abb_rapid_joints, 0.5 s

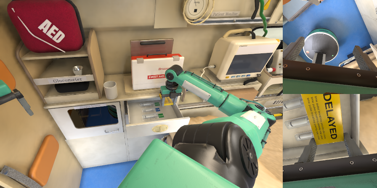R joints -42 59 50 111 69 -100 42, 318 -645 137, 1 -1 -100, -72 -70 0, 60. L joints 97 11 -79 85 -84 103 -105, 577 -42 365, 0 0 -100, 0 -100 0, 110. Torso joints 639. Camera 106 -73 680, 46 -63 -63, -81 -59 0
T_ROB_R: MoveAbsJ [-41.9,58.9,49.8,111.2,69.4,-100.3,42.3], vmax, fine, tool0;
T_ROB_R: g_MoveTo 59.7;
T_ROB_L: MoveAbsJ [97.0,10.6,-78.6,84.7,-84.2,103.1,-104.5], vmax, fine, tool0;
T_ROB_L: g_MoveTo 110.0;
Set_torso [639.1];

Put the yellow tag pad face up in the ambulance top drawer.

T_ROB_R: MoveAbsJ [-45.1,51.5,49.4,113.2,65.0,-97.5,40.2], vmax, fine, tool0;
T_ROB_R: g_MoveTo 55.3;
